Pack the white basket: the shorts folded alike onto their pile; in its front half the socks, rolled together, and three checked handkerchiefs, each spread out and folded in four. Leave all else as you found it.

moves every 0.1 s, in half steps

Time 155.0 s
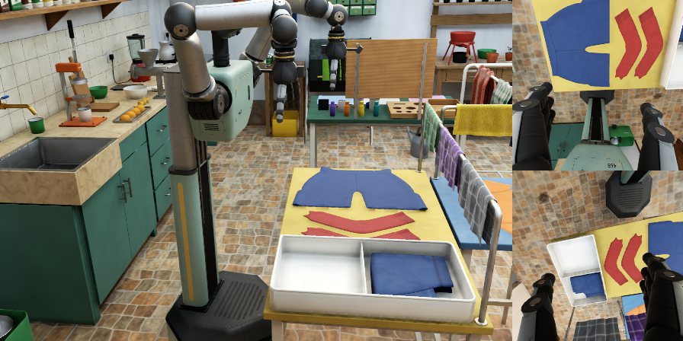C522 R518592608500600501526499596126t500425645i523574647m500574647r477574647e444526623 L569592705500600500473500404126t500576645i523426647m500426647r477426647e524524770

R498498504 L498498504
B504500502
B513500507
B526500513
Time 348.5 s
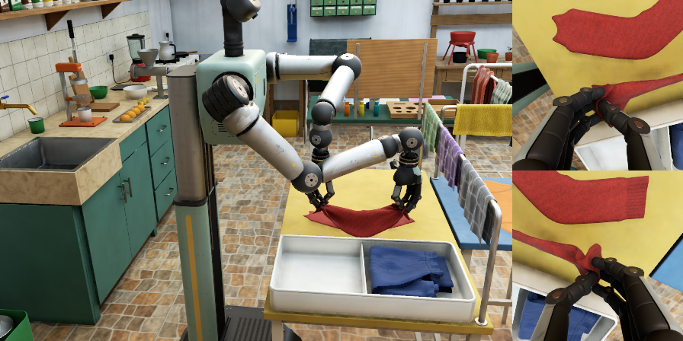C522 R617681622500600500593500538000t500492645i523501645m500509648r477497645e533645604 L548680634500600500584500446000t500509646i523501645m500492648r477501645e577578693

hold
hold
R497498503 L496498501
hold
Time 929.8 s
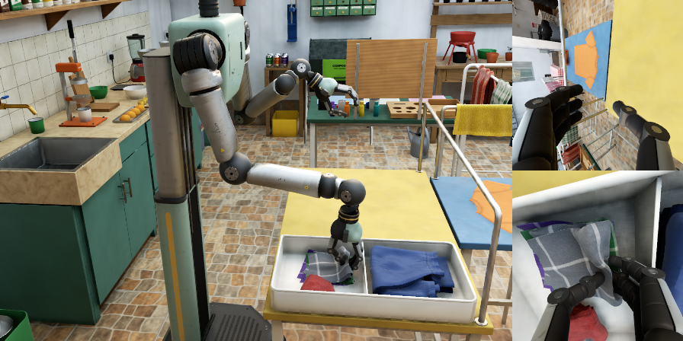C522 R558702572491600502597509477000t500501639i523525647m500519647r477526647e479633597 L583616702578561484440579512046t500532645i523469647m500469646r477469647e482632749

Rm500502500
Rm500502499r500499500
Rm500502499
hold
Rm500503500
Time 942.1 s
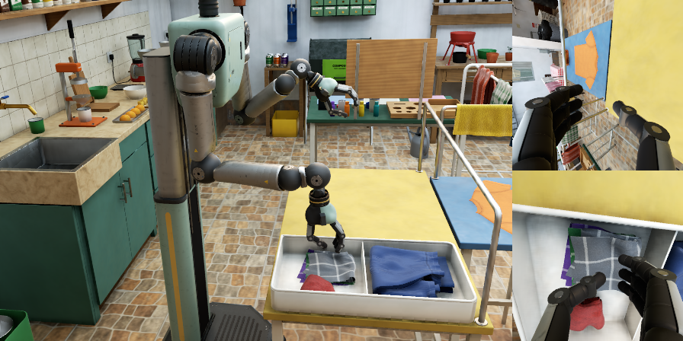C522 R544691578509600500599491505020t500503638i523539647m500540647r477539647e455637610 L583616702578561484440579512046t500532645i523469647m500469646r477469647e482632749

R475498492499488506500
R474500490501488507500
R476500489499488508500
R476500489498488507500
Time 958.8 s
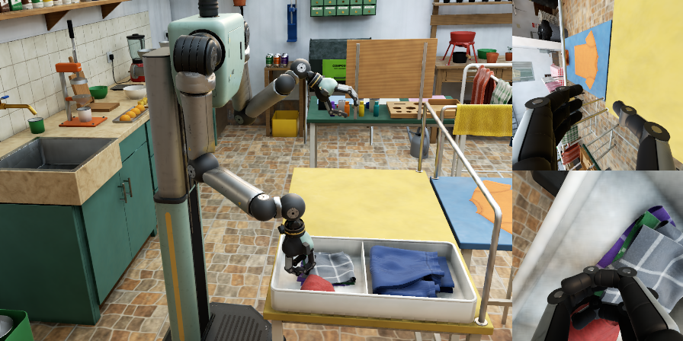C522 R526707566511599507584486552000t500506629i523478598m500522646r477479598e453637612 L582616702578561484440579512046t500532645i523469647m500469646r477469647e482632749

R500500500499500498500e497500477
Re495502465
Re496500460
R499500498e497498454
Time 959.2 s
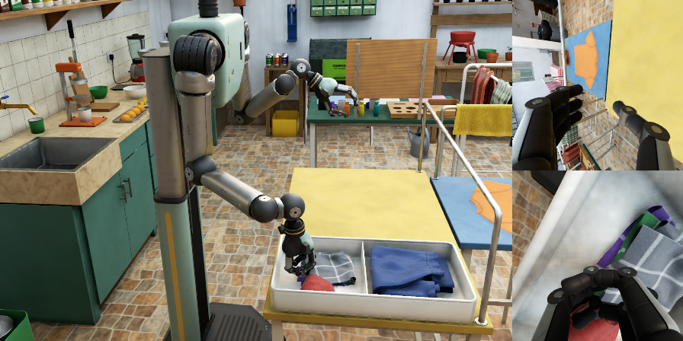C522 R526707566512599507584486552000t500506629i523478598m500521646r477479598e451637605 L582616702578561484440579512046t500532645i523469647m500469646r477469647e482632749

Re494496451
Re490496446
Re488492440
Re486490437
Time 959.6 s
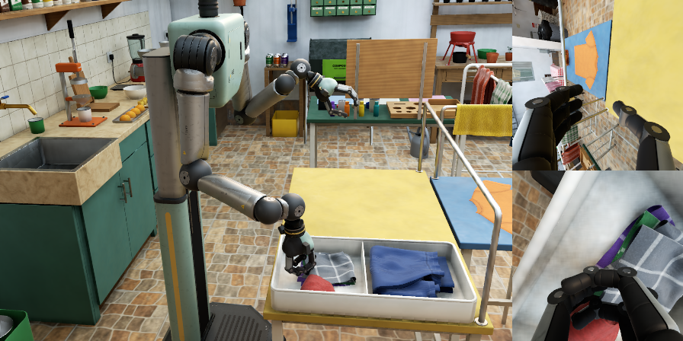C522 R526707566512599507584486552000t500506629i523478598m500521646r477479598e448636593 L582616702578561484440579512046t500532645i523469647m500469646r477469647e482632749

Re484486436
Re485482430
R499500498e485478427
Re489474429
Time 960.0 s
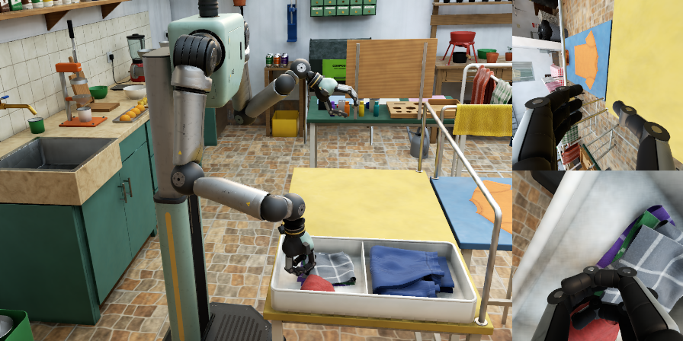C522 R526707566512599507584486552000t500506629i523478598m500521646r477479598e445632579 L582616702578561484440579512046t500532645i523469647m500469646r477469647e482632749

Re492472429
Re495468430
Re499464429
Re505462432
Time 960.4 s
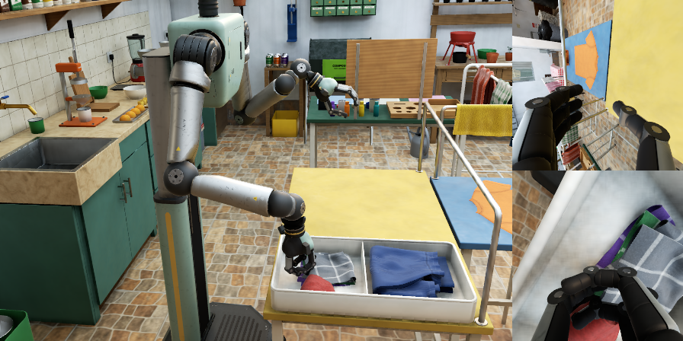C522 R526707566512599507584486552000t500506629i523478598m500522646r477479598e443625563 L582616702578561484440579512046t500532645i523469647m500469646r477469647e482632749

Re509460434
R500498500e512460439
Re518458442
Re520456445
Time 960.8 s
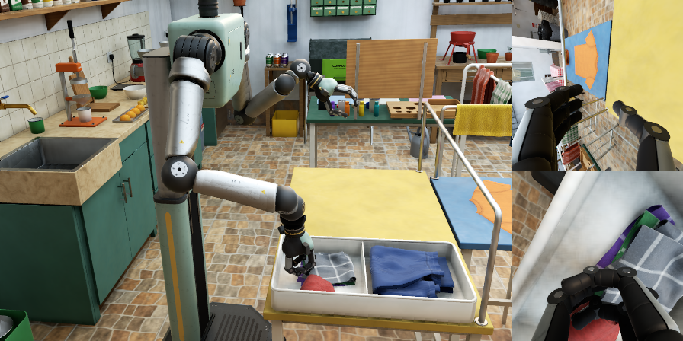C522 R526707566512599507584486552000t500506629i523478598m500522646r477479598e446616549 L582616702578561484440579512046t500532645i523469647m500469646r477469647e482632749

Re522456451
Re526458456
R499494498e519466467
R497484500e508478481
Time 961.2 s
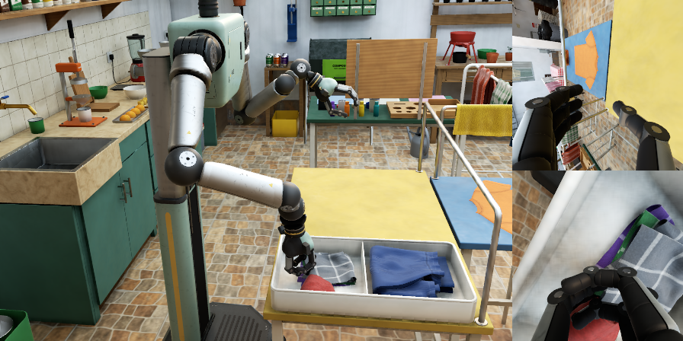C522 R526707565512599507584486552000t500506629i523478598m500522646r477479598e451607540 L582616702578561484440579512046t500532645i523469647m500469646r477469647e482632749

R500478503500498500500e503486488
R500476503500494500500e508486488
R500474503498490501500e511488488
R503474503497490503500e514492492
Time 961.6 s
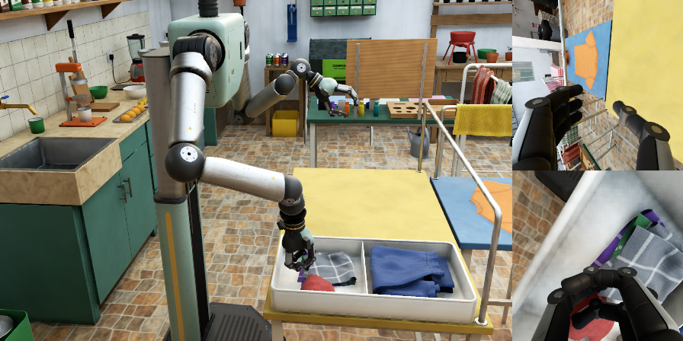C522 R526702565511599507582487556000t500506629i523478598m500521646r477479598e452604537 L582616702578561484440579512046t500532645i523469647m500469646r477469647e482632749

R504476505497492503500
R503476503498492501500
R503480503500492503500
hold
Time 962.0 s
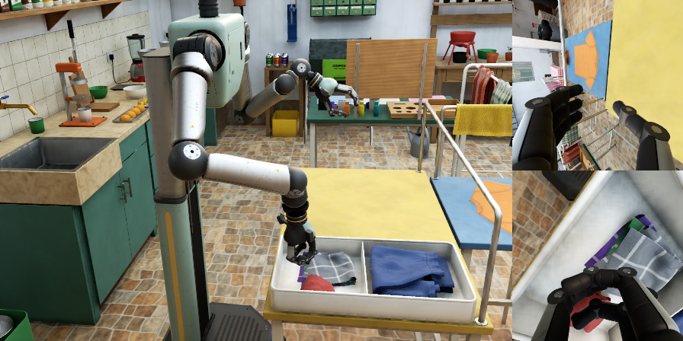C522 R527697566509599506578489561000t500506629i523478598m500521646r477479598e454603536 L583616702578561484440579512046t500532645i523469647m500469646r477469647e483632749

hold
hold
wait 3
R499498506
hold
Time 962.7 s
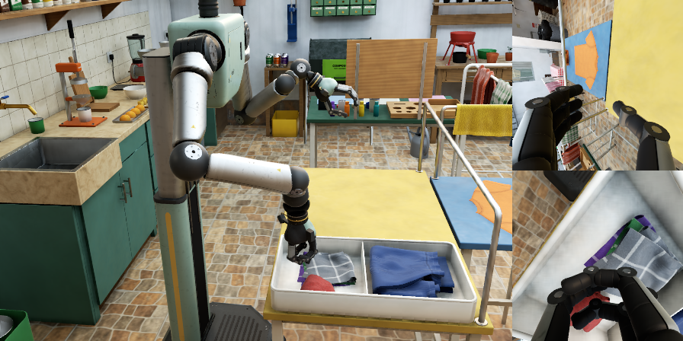C522 R527697566508599507578489561000t500506629i523478598m500521646r477479598e455603536 L582616702578561484440579512046t500532645i523469647m500469646r477469647e482632749

hold
hold
Rt500494504i500502504m500505501r500502504
Rm500506501
Rt500494504i500502504m500506501r500502504
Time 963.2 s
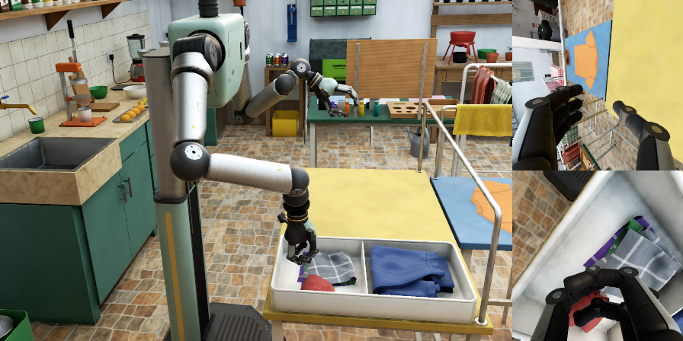C522 R527697566508599507578489561006t500502632i523479601m500525647r477480601e455603536 L582616702578561484440579512046t500532645i523469647m500469646r477469647e482632749

Rt500494503i500502504m500506501r500502504
Rt500495502i500502504m500506501r500502504
Rt500496502i500502504m500506501r500502504
Ri500502504m500506501r500502504
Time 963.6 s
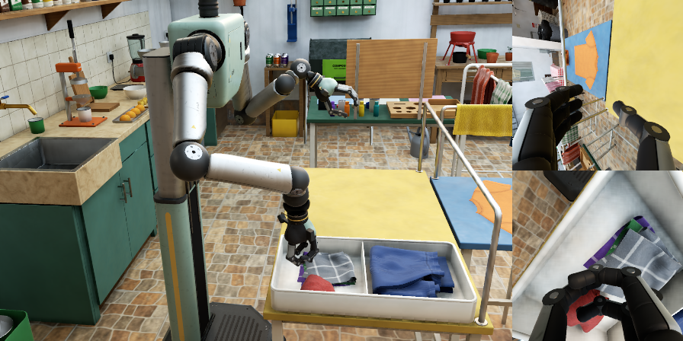C522 R527697566508599507578489561017t500497634i523481605m500532648r477482605e455603536 L582616702578561484440579512046t500532645i523469647m500469646r477469647e482632749

Ri500502504m500506501r500502504
Ri500502504m500506500r500502504
Ri500502504m500506500r500502504
Ri500503504m500506500r500503504
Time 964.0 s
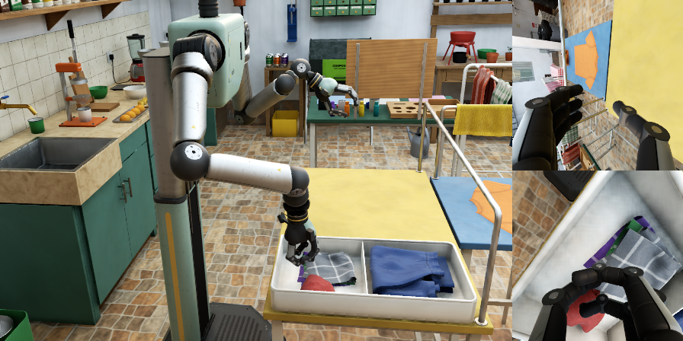C522 R527697566508599507578489561024t500496635i523484610m500539649r477484610e455603536 L582616702578561484440579512046t500532645i523469647m500469646r477469647e482632749

Ri500503504m500506500r500503504
Ri500503504m500506500r500503504
R500498503500496500500i500503504m500506500r500503504
R501498504500492500500i500503504m500506500r500503504
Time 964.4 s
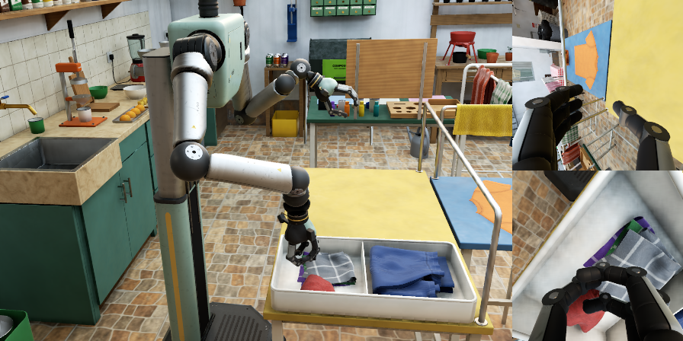C522 R527697567508599507577489563031t500496635i523487615m500545649r477488614e455603536 L582616702578561484440579512046t500532645i523469647m500469646r477469647e482632749

R501498504497492500500i500503504m500506500r500503504
R501498504497492500500i500503504m500506500r500503504
R501498504498492501500i500503504m500506500r500503504
R501498504498492501500i500503504m500506500r500503504
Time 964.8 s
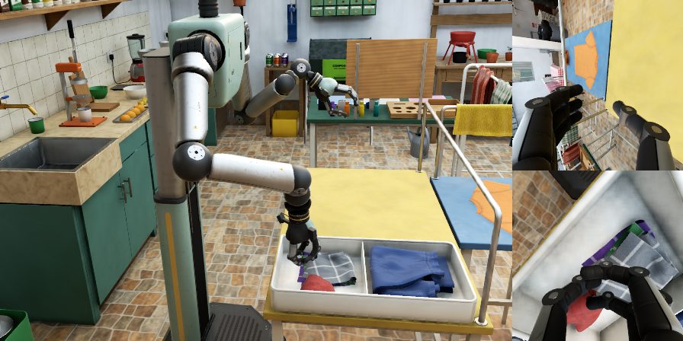C522 R528697567508600506573490567037t500496635i523490619m500551649r477491618e456603537 L582616702578561484440579512046t500532645i523469647m500469646r477469647e482632749

R501498504498490501500i500503503m500506499r500503503
R501498504498490501500t500498501i500504503m500506499r500504503
R503498503498492501500t500497503i500504503m500505499r500504503
R501498504498492501500t500498503i500504503r500504503
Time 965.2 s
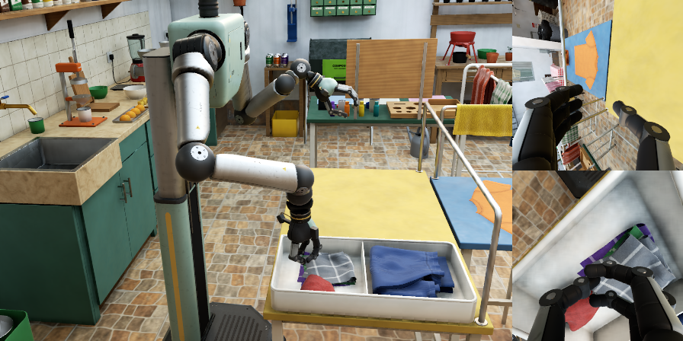C522 R529697568506600505568492573047t500494638i523494623m500559648r477495623e458604537 L582616702578561484440579512046t500532645i523469647m500469646r477469647e482632749

R501498504498492501500i500504503m500502500r500504503
R501498504498490501500t500498502i500504503m500502500r500504503
R501498504498490501500t500498503i500504503r500504503
R501498504498492501500t500497503i500504503m500502500r500504503
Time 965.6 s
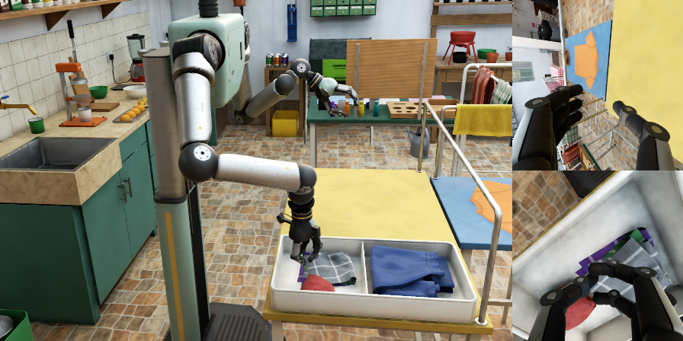C522 R529697568505600505563493578051t500492641i523499626m500561648r477500626e460604538 L582616702578561484440579512046t500532645i523469647m500469646r477469647e482632749

R501496504498492501500i500504503r500504503
R501498504498492501500t500497503i500504503m500502500r500504503
R502498506497492500500t500497502i500504503r500504503
R502498506497490500500t500497502i500504503m500502500r500504503
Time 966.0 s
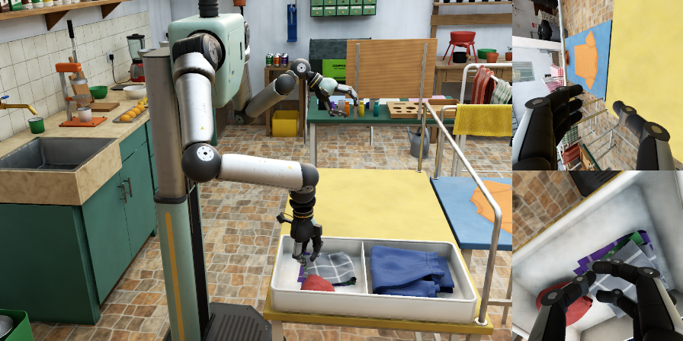C522 R530697569504600503558495582057t500489644i523503630m500563648r477504630e462605538 L582616702578561484440579512046t500532645i523469647m500469646r477469647e482632749

R501498504500490500500i500504503r500504503
R501498502498492501500i500504503m500502500r500504503
R501498502498492501500i500505503r500505503
R501498504498492501500i500505502m500502500r500505502
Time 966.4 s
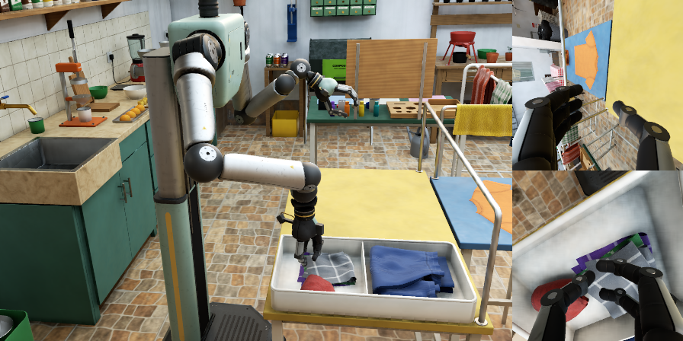C522 R530697569503600503553496585060t500487645i523507633m500565648r477508633e463605538 L582616702578561484440579512046t500532645i523469647m500469646r477469647e482632749

R499498506498490501500i500505502m500502500r500505502
R501498504498490501500i500505502m500502500r500505502
R504498505498492501500i500505502m500502500r500505502
R502498506498492501500i500505502m500502499r500505502e513494497
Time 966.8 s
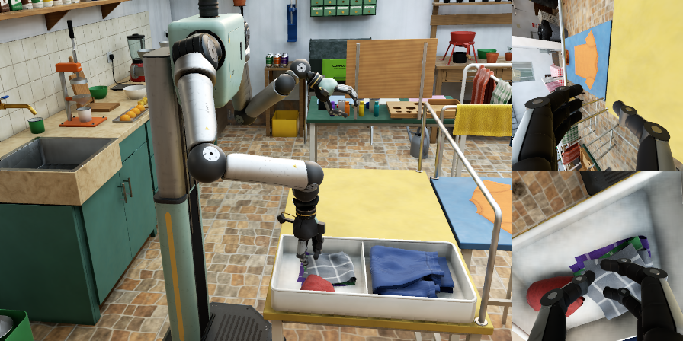C522 R531697570502600502546497588063t500487645i523513635m500568648r477514635e465605539 L582616702578561484440579512046t500532645i523469647m500469646r477469647e482632749

R501498504498492501500i500505502m500502499r500505502e513488494
R501496502498492501500i500505502r500505502e512490496
R500498503498490501500i500505502m500501500r500505502e509496498
R501498504498490501500i500505502r500505502
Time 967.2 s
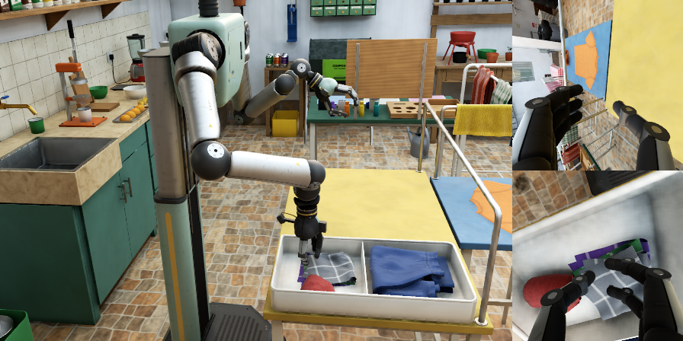C522 R531697571501600501539499592065t500487645i523519638m500570647r477520638e468604538 L582616702578561484440579512046t500532645i523469647m500469646r477469647e482632749

R502498506498492501500i500505502r500505502
R502498506500492500500i500505501m500501500r500505501
R501498504500490500500i500505501r500505501
R500498503497492500500i500505501m500501500r500505501e513494497
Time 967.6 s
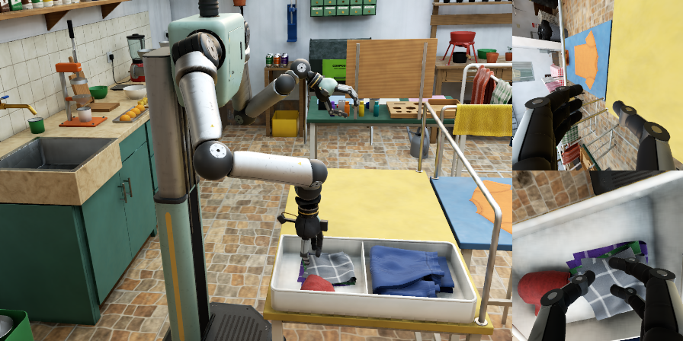C522 R532696571500600501533499594066t500487645i523525639m500571647r477526639e469604539 L582616702578561484440579512046t500532645i523469647m500469646r477469647e482632749

Ri500505501m500501500r500505501
R498498501500498500500i500505501m500501500r500505501
Ri500505501m500501500r500505501
Ri500505501m500502500r500505501
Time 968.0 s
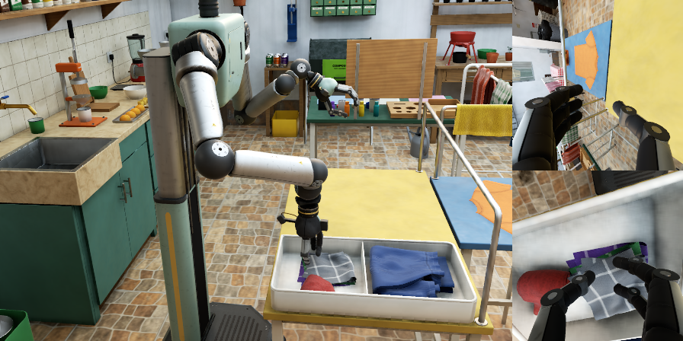C522 R532696572500600500532500595067t500487645i523531641m500572647r477531640e470603538 L583616702578561484440579512046t500532645i523469647m500469646r477469647e482632749

Ri500505501r500504501
Ri500505501r500503501
Rr500503501
Ri500503501
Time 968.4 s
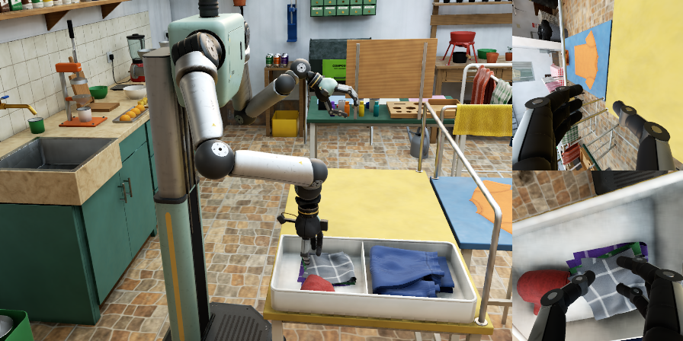C522 R532696572500600500532500595069t500487645i523536642m500574647r477535642e470603538 L582616702578561484440579512046t500532645i523469647m500469646r477469647e482632749

R497500503500498500500i500502501r500502501
R496500501502496499500i500502501r500502501
R496500501502496499500i500502501r500502501
R497500500i500502501r500502501
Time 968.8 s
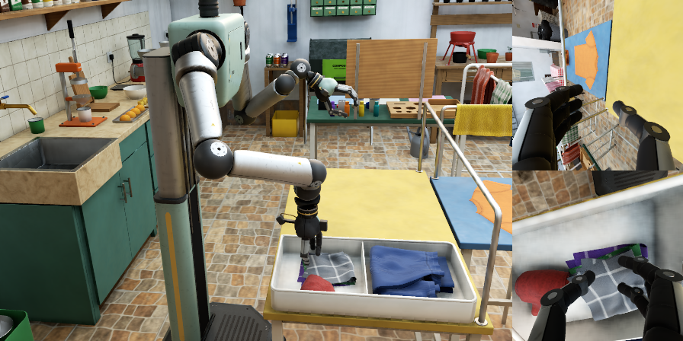C522 R532697572501600501529499596069t500487645i523538643m500574647r477538643e469603538 L582616702578561484440579512046t500532645i523469647m500469646r477469647e482632749

R497500500501498502500i500502501r500502501
R496500498503496500500i500502501r500502501
Ri500502501r500502501
R496500501500498500500i500502501r500502501
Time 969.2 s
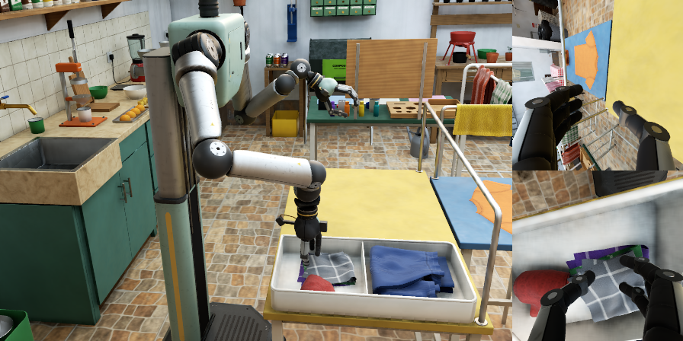C522 R532697571501600502528498596069t500487645i523541644m500574647r477540644e469602537 L583616702578561484440579512046t500532645i523469647m500469646r477469647e482632749

R496500501500496500500i500502501r500502501
R496500501502496499500i500502501r500502501
Ri500502501r500502501
R497500500502498499500i500502501r500502501
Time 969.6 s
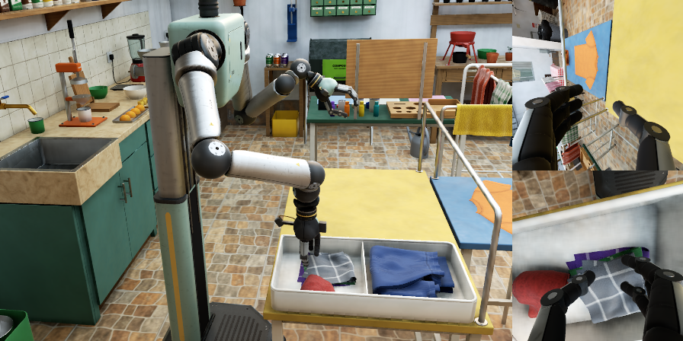C522 R531697571501600503525497597069t500487645i523543645m500574647r477543645e468602537 L582616702578561484440579512046t500532645i523469647m500469646r477469647e482632749

R497500500502496499500i500502501r500502501
Ri500502500r500502500
R497500500500498500500i500503500r500502500
R497500500501496502500r500502500
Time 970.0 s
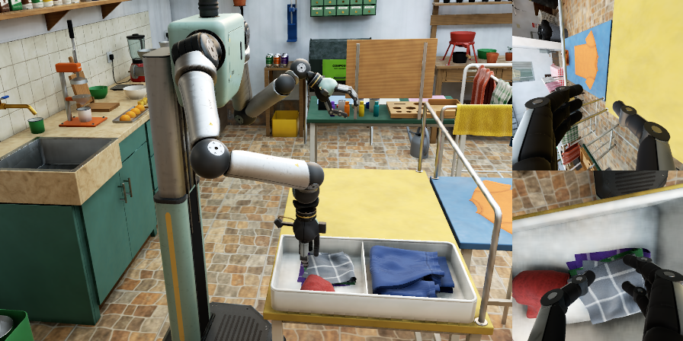C522 R531698571501600504523496597069t500487645i523546646m500574647r477545646e468602537 L582616702578561484440579512046t500532645i523469647m500469646r477469647e482632749

hold
R497500503502498499500i500501501
R496500501502498499500r500501501
Ri500501501
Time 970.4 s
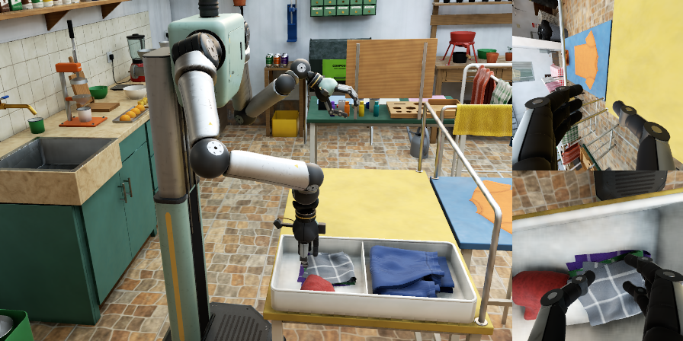C522 R530698571501600505521495598069t500487645i523548647m500574647r477547646e467601536 L582616702578561484440579512046t500532645i523469647m500469646r477469647e482632749

Ri500502500r500501500
Ri500502500r500502500
Ri500502500
R498500501
R498504501
R497508503i500502500
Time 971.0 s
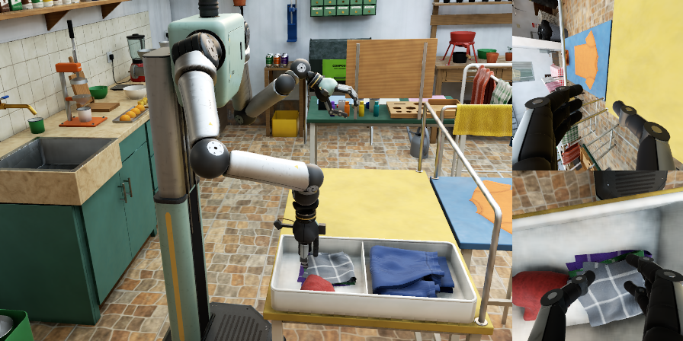C522 R530699571501600505521495598069t500487645i523550647m500574647r477548646e467602536 L582616702578561484440579512046t500532645i523469647m500469646r477469647e482632749

R498508501
R498508501r500501501
R498506501i500501501
R497506503r500501501
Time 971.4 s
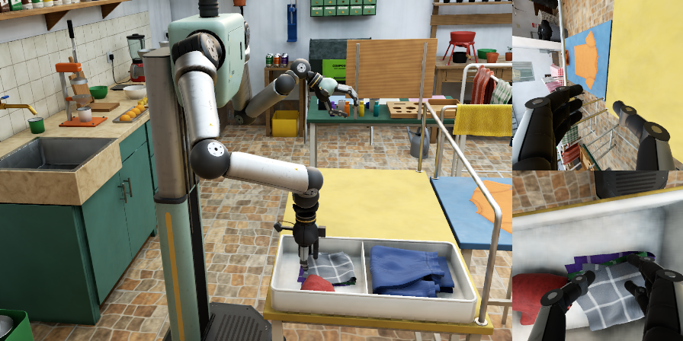C522 R530701570501600505521495598069t500487645i523552647m500574647r477549647e467602537 L582616702578561484440579512046t500532645i523469647m500469646r477469647e482632749

R500508503i500501500r500502500
R500508503i500502500r500502500
R498508501499498498500r500503500
R497506500
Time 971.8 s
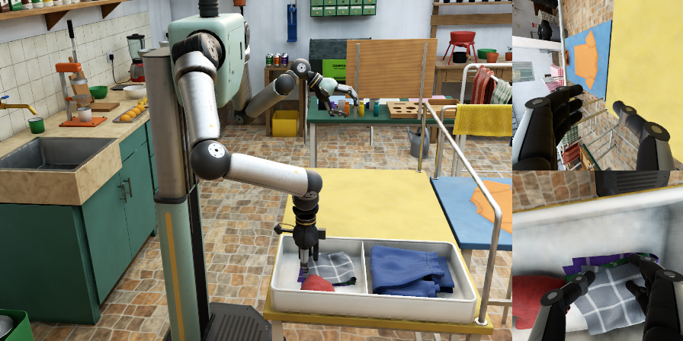C522 R530703571501600505521495598069t500487645i523553647m500574647r477552647e467603538 L583616702578561484440579512046t500532645i523469647m500469646r477469647e482632749

Ri500501500
Ri500501500r500502500
R497498503
Ri500501500
R498498501
Ri500503500r500502500
hold
Rr500502500
Ri500502500r500502500
Ri500502500r500502500
Ri500502500r500502500
Ri500502500r500502500
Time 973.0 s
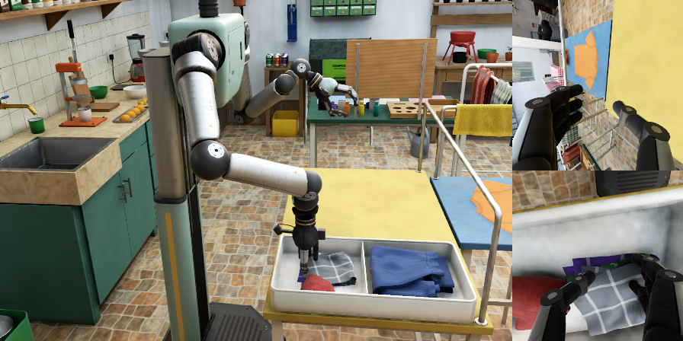C522 R530703571501600505521495598069t500487645i523559648m500574647r477557648e467603538 L582616702578561484440579512046t500532645i523469647m500469646r477469647e482632749

Ri500502500
Ri500502500r500502500
Ri500502500
Ri500502500
Ri500502500r500502500
Ri500502500
Ri500502500
Ri500502500r500502500
Ri500502500
Ri500502500
Rt500501500i500502500r500502500
Ri500502500
Ri500502500
Ri500502500r500502500
Ri500502500
Ri500502500
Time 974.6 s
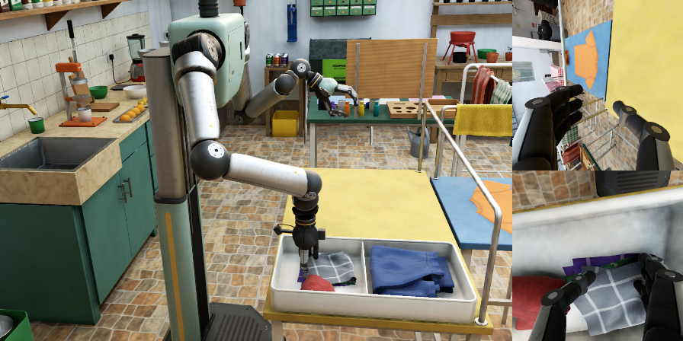C522 R530703571501600505521495598068t500488645i523569648m500574647r477565648e467603538 L582616702578561484440579512046t500532645i523469647m500469646r477469647e482632749

Ri500503500r500502500
Ri500503499
Rt500500499i500503499
Ri500503499r500502500
hold
Rt500501500r500502500
Rt500501500i500502500r500502500
Rr500502500
Ri500502500r500502500
Ri500501499r500503499
Rr500503499
Rt500500499r500503499
Ri500501500
Rt500501499
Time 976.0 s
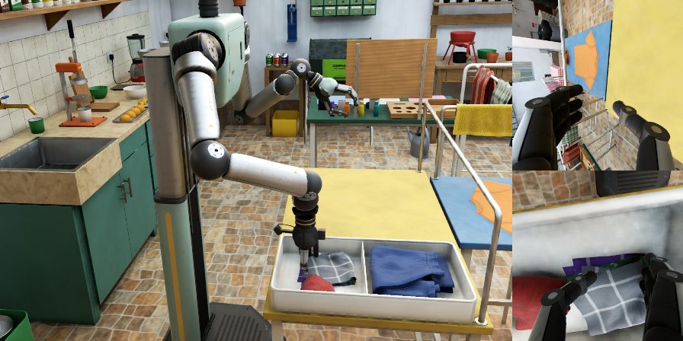C522 R530703571501600505521495598066t500490643i523576646m500574647r477573646e467603538 L582616702578561484440579512046t500532645i523469647m500469646r477469647e482632749

Rr500502499
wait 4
R498500501
R498504501
R498504501r500500501
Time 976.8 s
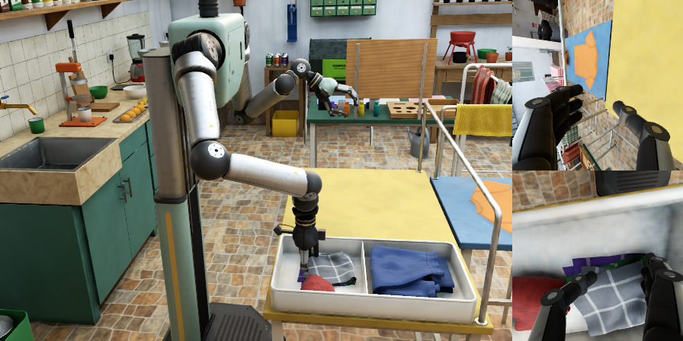C522 R530704571501600505521495598066t500490643i523576646m500574647r477575646e467603538 L582616702578561484440579512046t500532645i523469647m500469646r477469647e482632749

R498504501
R497504503
R497504503r500501500
R498504501500502500500
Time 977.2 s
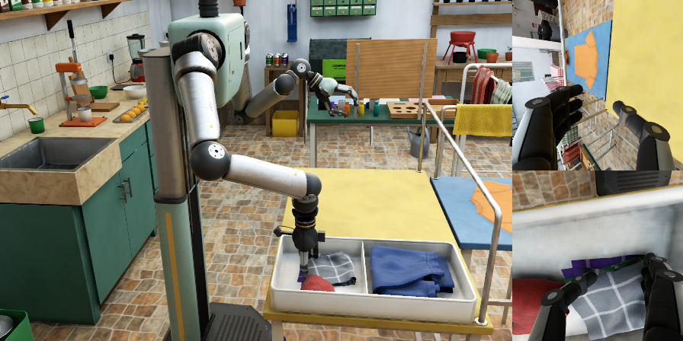C522 R530705571501600505521495598066t500490643i523576646m500574647r477576646e467604538 L582616702578561484440579512046t500532645i523469647m500469646r477469647e482632749

R498504501
R498502501
R498502501
R498502501
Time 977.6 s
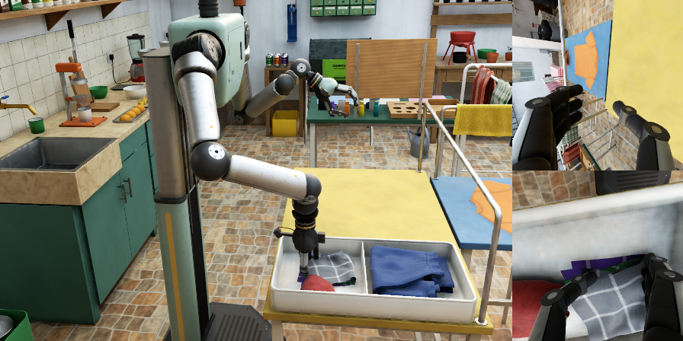C522 R530706571501600505521495598066t500490643i523576646m500574647r477577646e467604538 L582616702578561484440579512046t500532645i523469647m500469646r477469647e482632749

hold
hold
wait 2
R498500501498498501500
R498500501497498503500
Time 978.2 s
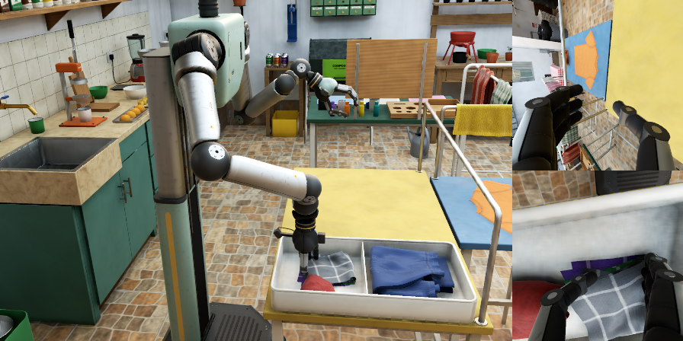C522 R530706570501600505521495598066t500490642i523576646m500574647r477577646e467604539 L582616702578561484440579512046t500532645i523469647m500469646r477469647e482632749

R498500501496500501500
R498500501496500501500
hold
hold
Rt500496500
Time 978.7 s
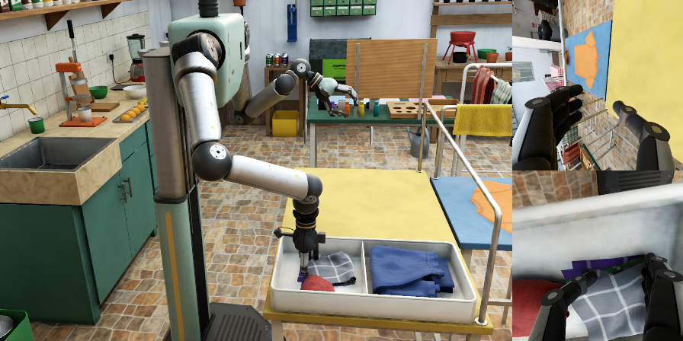C522 R530706570500600503521497598066t500490642i523576646m500574647r477577646e468605539 L582616702578561484440579512046t500532645i523469647m500469646r477469647e482632749

hold
hold
Rt500496500
Rt500496500
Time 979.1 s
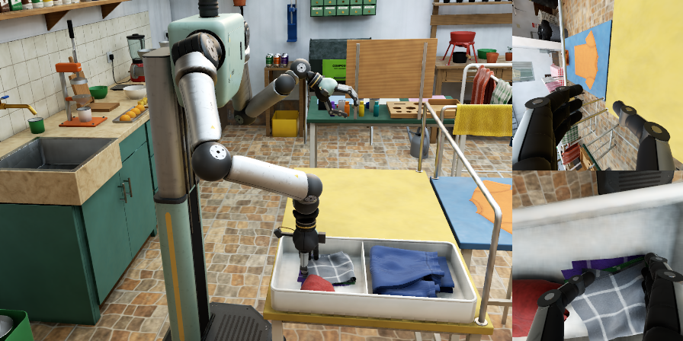C522 R530706570500600503521497598070t500486642i523576646m500574647r477577646e468605539 L582616702578561484440579512046t500532645i523469647m500469646r477469647e482632749

Rt500496500
Rt500496500
Rt500496500
Rt500495500
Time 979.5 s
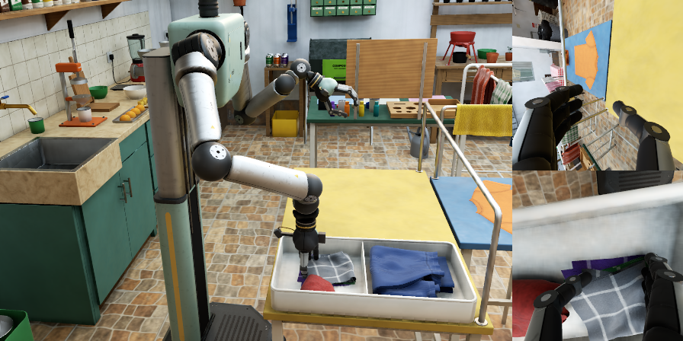C522 R530706570500600503521497598074t500482642i523576646m500574647r477577646e468605539 L582616702578561484440579512046t500532645i523469647m500469646r477469647e482632749

Rt500495500
Rt500495500
hold
Rt500505501
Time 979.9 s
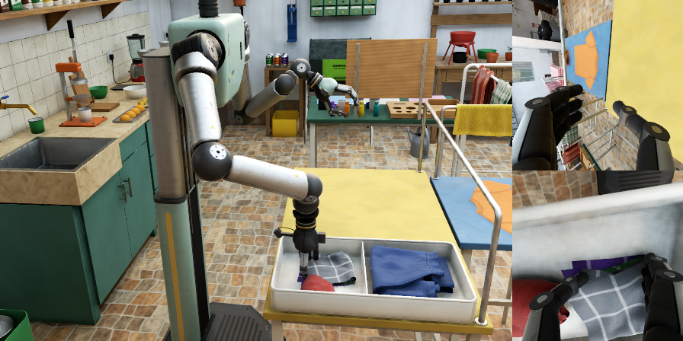C522 R530706570500600503521497598079t500477642i523576646m500574647r477577646e468605539 L582616702578561484440579512046t500532645i523469647m500469646r477469647e482632749

Rt500505501
Rt500505500
Rt500506499
Rt500507499
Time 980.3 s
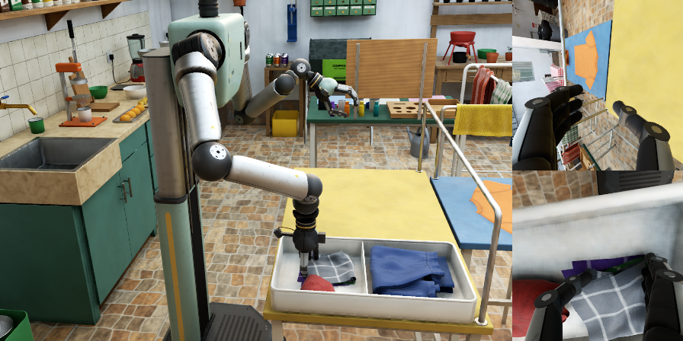C522 R530706570500600503521497598073t500483643i523576646m500574647r477577646e468605539 L582616702578561484440579512046t500532645i523469647m500469646r477469647e482632749

Rt500506499
hold
hold
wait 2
R498502501500500500500
